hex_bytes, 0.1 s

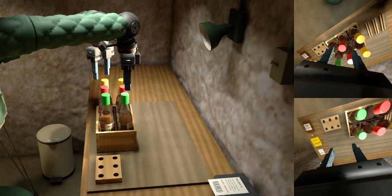R -62 414 979, 0 100 0, -14 0 99, 56. L -178 440 1135, -1 100 0, 58 0 82, 56. Camera 756, 1 43 90, 100 -3 0

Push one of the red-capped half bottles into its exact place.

8008008008008008007DC7D680284E8017FB8D57CE
